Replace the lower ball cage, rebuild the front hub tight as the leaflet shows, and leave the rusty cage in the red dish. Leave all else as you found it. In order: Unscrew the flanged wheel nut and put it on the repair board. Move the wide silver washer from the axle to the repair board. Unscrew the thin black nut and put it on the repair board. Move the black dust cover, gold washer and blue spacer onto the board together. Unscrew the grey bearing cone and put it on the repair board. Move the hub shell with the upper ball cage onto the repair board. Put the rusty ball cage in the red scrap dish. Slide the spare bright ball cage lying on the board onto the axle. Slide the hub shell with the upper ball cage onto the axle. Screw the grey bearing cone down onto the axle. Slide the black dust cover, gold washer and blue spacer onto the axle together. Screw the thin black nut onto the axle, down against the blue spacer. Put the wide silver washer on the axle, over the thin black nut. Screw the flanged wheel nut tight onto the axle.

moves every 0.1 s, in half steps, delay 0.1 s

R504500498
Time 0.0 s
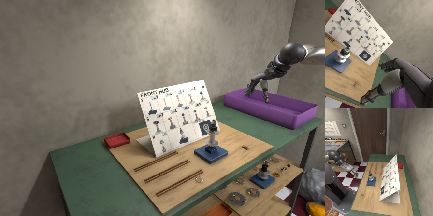C522 R592565439500600500463500593081t513490603i518589604m503590605r489590602e679530409

R504498498
R504488498e488488504
R504474498e488474504
R503458499e488458504
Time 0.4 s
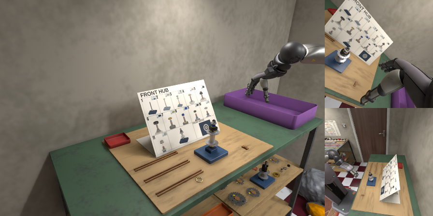C522 R593563439500600500463500593081t513490603i518589604m503590605r489590602e679529409

R503446499e486450503
R503434499e486446500
R504436498e487446501
R504440498e487446501
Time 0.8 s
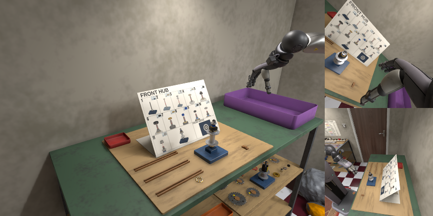C522 R592553439500600500463500593081t513490603i518589604m503590605r489590602e678520408

R504446498e488448504
R504446498e488448504
R504448498e488448504
R504448498e488448504
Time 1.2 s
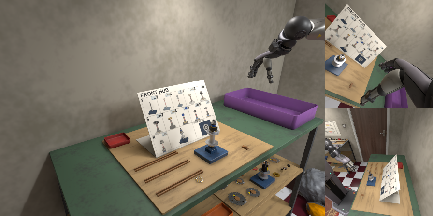C522 R592544439500600500463500593081t513490603i518589604m503590605r489590602e679511408

R504448498e488448504
R503446499e486448503
R504446500e486448503
R506448499e486448503
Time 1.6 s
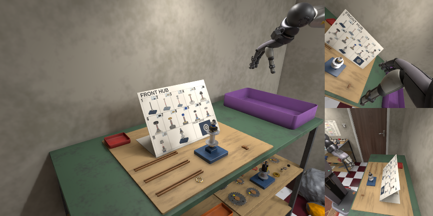C522 R592535439500600500463500593081t513490603i518589604m503590605r489590602e678502408

R504448498e488448504
R504450498e488448504
R504458498e488450507
R504472498e488462507
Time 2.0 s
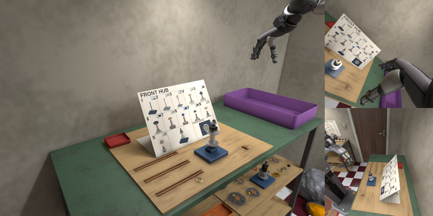C522 R592526439500600500463500593081t513490603i518589604m503590605r489590602e679492408

hold
hold
hold
hold
E512504
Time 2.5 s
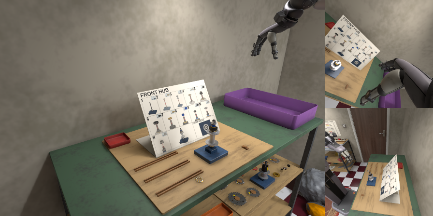C522 R592524439500600500463500593081t513490603i518589604m503590605r489590602e679490409

R504498498 E537512
E571523
E602533
E620539
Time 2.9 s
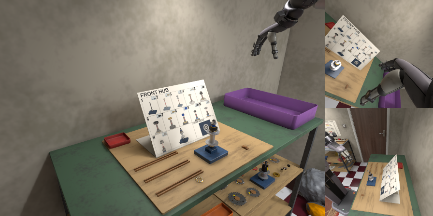C522 R592524439500600500463500593081t513490603i518589604m503590605r489590602e679490409

E622539
E605533
E573523
hold
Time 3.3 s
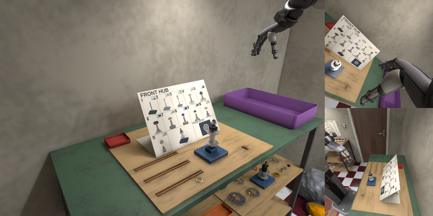C522 R592524439500600500463500593081t513490603i518589604m503590605r489590602e679490409

hold
hold
hold
hold
hold
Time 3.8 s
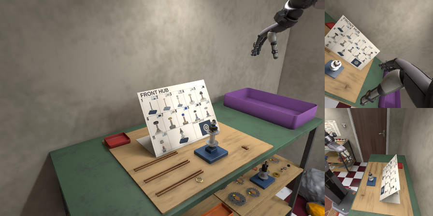C522 R592524439500600500463500593081t513490603i518589604m503590605r489590602e679490409

hold
B501503502
B503510507
B506521514
B509532521
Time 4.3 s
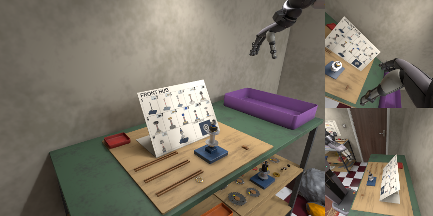C522 R587524438500600500461500592081t513490603i518589604m503590605r489590602e673490409

B511541527
B513549532
B514556537
B515561540
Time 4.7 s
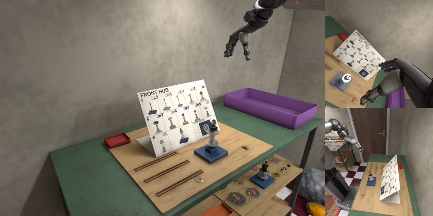C522 R556524429500600500453500588081t513490603i518589604m503590605r489590602e645490408

B516564542
B517566544
B517567544
B516565543
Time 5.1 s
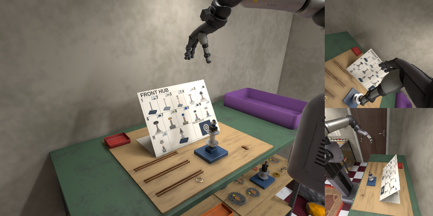C522 R517524413500600500442500581081t513490603i518589604m503590605r489590602e606490404

B515560540
B514554536
B513548532
B511540527
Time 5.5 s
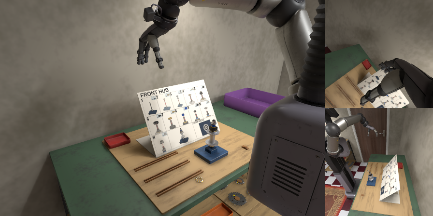C522 R485524394500600500433500574081t513490603i518589604m503590605r489590602e575490395

B508530520
B506519513
B503509506
hold
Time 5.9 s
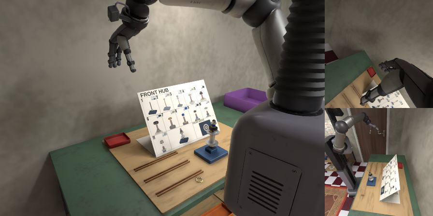C522 R472525386500600500430500571081t513490603i518589604m503590605r489590602e563490391

hold
hold
hold
hold
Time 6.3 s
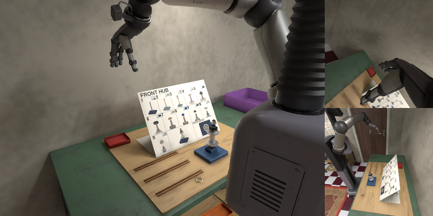C522 R474524387500600500430500571081t513490603i518589604m503590605r489590602e563490392

hold
hold
hold
E490499
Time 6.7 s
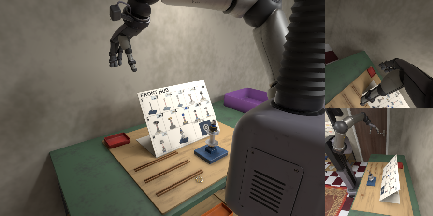C522 R474524387500600500430500571081t513490603i518589604m503590605r489590602e563490392

E469496
E440491
E410486
E382482
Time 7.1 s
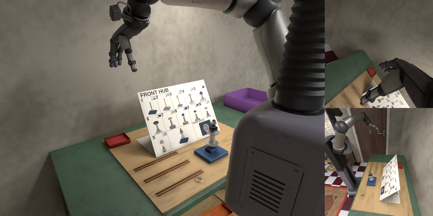C522 R474524387500600500430500571081t513490603i518589604m503590605r489590602e563490392

E359479
E343477
E335475
E336475
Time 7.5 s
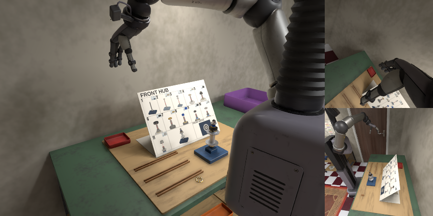C522 R474524387500600500430500571081t513490603i518589604m503590605r489590602e563490391

E344476
E359479
E382482
E411487
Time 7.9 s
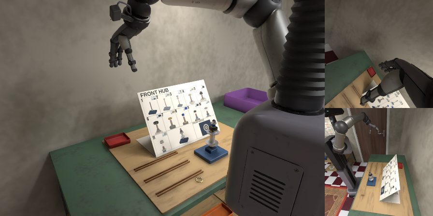C522 R474524387500600500430500571081t513490603i518589604m503590605r489590602e563490391

E444492
hold
hold
hold
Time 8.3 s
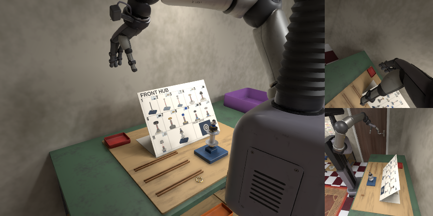C522 R474524387500600500430500571081t513490603i518589604m503590605r489590602e563490392

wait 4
R498498500
R494496506500500506500
R487494515499502512500
R478490531501504522500
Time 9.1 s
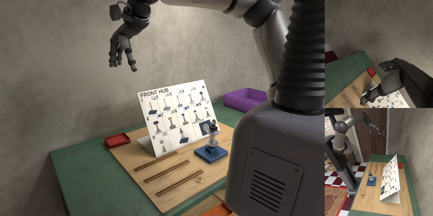C522 R473524388498600500430499571081t513490603i518589604m503590605r489590602e563490392

R469486544500504530500
R462480558500504538500
R458474569499502548500
R457468579501502554500
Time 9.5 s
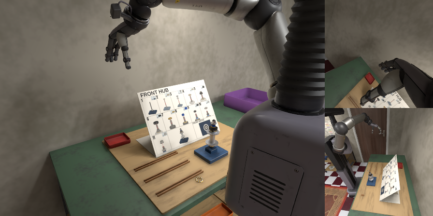C522 R467522395481598500433487573081t513490603i518589604m503590605r489590602e566493396

R460464588502498560500
R466462592502496564500
R474460593504490566500
R488456589506484568500e549546543
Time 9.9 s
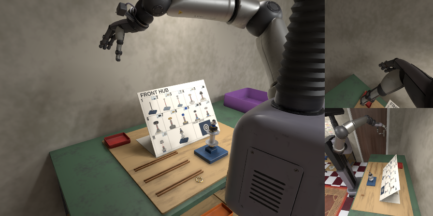C522 R460515411448586500441465572081t513490603i518589604m503590605r489590602e572499403

R505444580512476567500e560548540
R530432568520468567500e568548534
R555420550532462562500e576550529
R578418527543456555500e585552521
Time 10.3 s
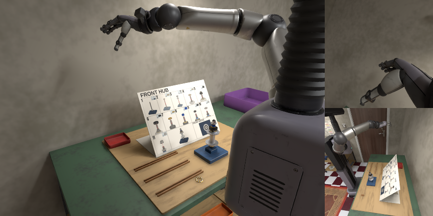C522 R460505425420560496451438561081t513490603i518589604m503590605r489590602e582507409

R598430506551452543500e587554516
R613456493556452532500
R619492484559452516500e586562505
R625528482560454500500e582564499
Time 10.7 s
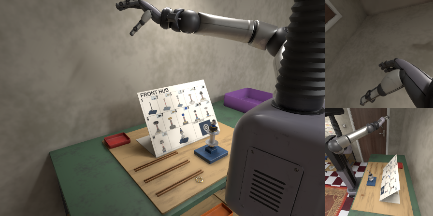C522 R476493426410541487457413526081t513490603i518589604m503590605r489590602e597516411

R627562486559458486500e579566493
R627594494556464472500e575568489
R626618506551470459500e569572486
R625636518545478447500e561570484
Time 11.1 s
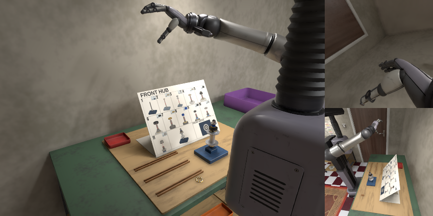C522 R498504424417553482449415486081t513490603i518589604m503590605r489590602e610528410

R626646528538486440500
R628650536530494436500
R628646540524500433500
R626638542518506433500
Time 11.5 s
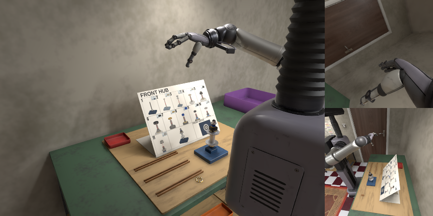C522 R520530430440580490427441465081t513490603i518589604m503590605r489590602e619540406

R620626542512510435500
R614612537508514440500
R604598531503516446500
R593582524503516452500
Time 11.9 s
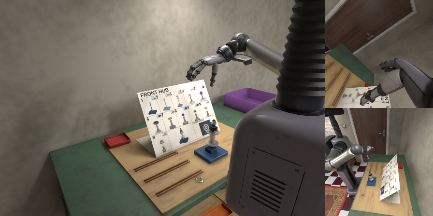C522 R542552437472596499409473467081t513490603i518589604m503590605r489590602e623549403

R579566517501514458500
R563550512500512466500
R546536509500510476500
R528520504499506484500
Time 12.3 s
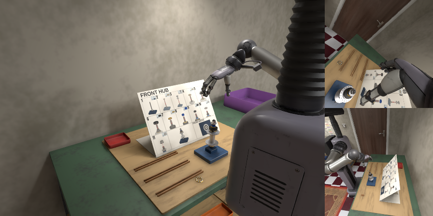C522 R556564440495600500403495475081t513490603i518589604m503590605r489590602e625554401

R514510501
hold
hold
hold
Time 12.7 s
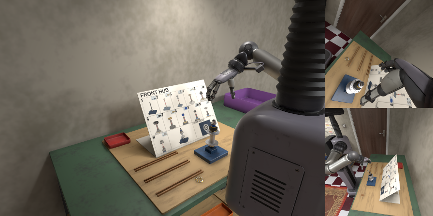C522 R559566441500600500403500477081t513490603i518589604m503590605r489590602e626555400

hold
hold
R496496498
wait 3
R489532509
R483566519
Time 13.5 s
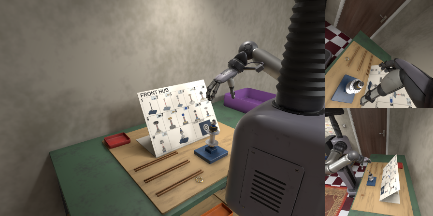C522 R559566441500600500403500477081t513490603i518589604m503590605r489590602e625554401

R478586525
R481578523
R487552515
hold
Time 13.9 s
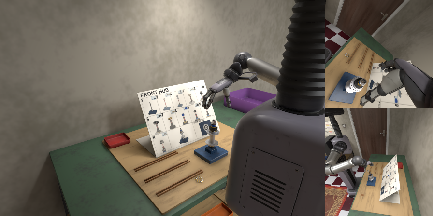C522 R556578445500600499403500477081t513490603i518589604m503590605r489590602e625554401

hold
R498500498
hold
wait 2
Ri501500500r500493501
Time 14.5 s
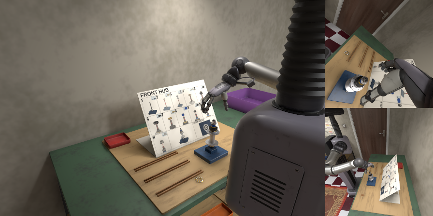C522 R555580445500600500403500477081t513490603i518589604m503590605r489590602e625555401

Rm501500500r500468497
Ri502500500m502500500r501447476
Rr502454458
Rr502475460
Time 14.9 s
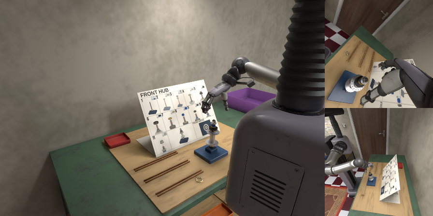C522 R555580445500600500403500477081t513490603i519589604m505590605r491539581e625555401

Rr501494477
hold
Rr500500495
R496500498500516500500t500508501i500489501m500492500
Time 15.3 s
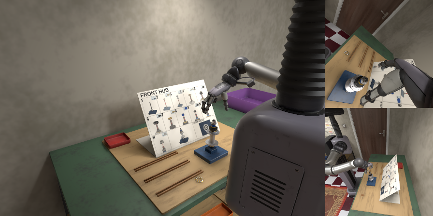C522 R555580445500600500403500477081t513489603i520589604m505590605r492533558e625555401

R494502496500540500500t500512501i500485501m500488500
R494506494500574500500t500512501i500487500m500488500
R495506492500604498500t500512500i500489500m500488500
R494506494502624500500t500512500i500488500m500488500
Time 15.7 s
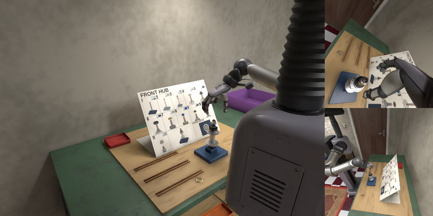C522 R555582445501600499401501512059t513503605i520573605m505576605r492533555e628561396

R494504496502632500500t500513500i500488500m500488500
R496504498502636502500t500512500i500488500m500488500
R496504498502636502500t500511500i500495500m500489500
R496504500502638502500t500503500i500496500m500495500
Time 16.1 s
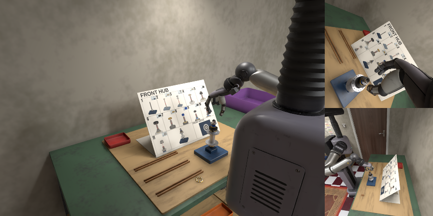C522 R554583444501600499437501578031t513517605i520559605m505561605r492533555e631563392

R496504500502638502500t500503500m500496500
R496516502502638502500t500504499i500496499m500497499
R498536500502638500500t501517495i499491498m500491497r500501498
R498548500502638500500t500505499i500498499m500497499r500501500
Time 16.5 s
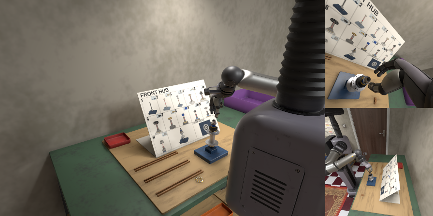C522 R554586444500600499512501599019t513524604i520555605m505556604r492533555e625551402

R500542500502638498500t500497501i500503501m500502501
R498528500504614498500r500500501
R498512500502572498500
hold
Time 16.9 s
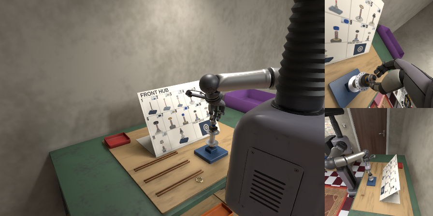C522 R554592444500600500571500570023t513522604i520557605m505557605r492534555e610538412

hold
hold
hold
Rt500505500i500495500m500496500
Rt500506500i500494500m500495500
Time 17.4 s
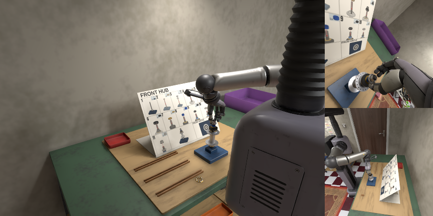C522 R554592444500600500574500567024t513521605i520558606m505557605r492534555e609537413

Ri500494500m500495500
Rt500505500i500494500m500495500
Rt500505500i500499500m500495500
Rm500495500
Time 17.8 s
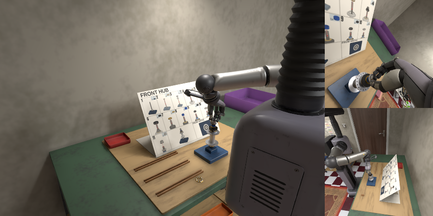C522 R554592444500600500574500567012t513527605i520552606m505551606r492534555e609537413

Rt500504499i500495499m500498499
R498500498500496500500t501509497i499491498m500496498r500500498
R500500498500472500500t501512495i499490497m500494496
R500500498500442500500i498492497r500500497
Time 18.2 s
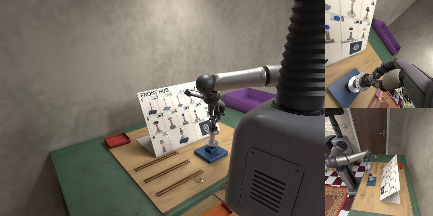C522 R554592444500600500571500570009t513528605i520550606m505550605r492534554e610538412

R500500498500408500500
R500498500500386500500r500500498
R500498498502372500500t499512496r500500498
R500498500502366500500t499514495r500500498
